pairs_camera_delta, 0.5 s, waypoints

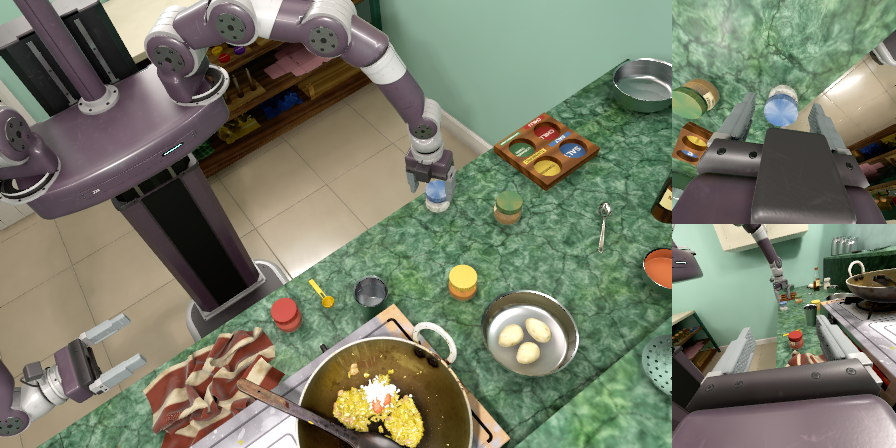R -378 213 940, 84 -50 21, 52 64 -57, 86. L 227 -81 1215, 22 59 78, -87 -25 43, 78. Base. Camera 1050, -16 -58 -80

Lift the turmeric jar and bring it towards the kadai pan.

R: position x=-1 y=+1 z=+0 rotation rx=+0.1 ry=+0.1 rz=+0.0 | L: position x=-7 y=+91 z=-93 rotation rx=-21.1 ry=-21.1 rz=-40.9 grip=+4 | base forward=+0 left=+0 turn_left=+0.0
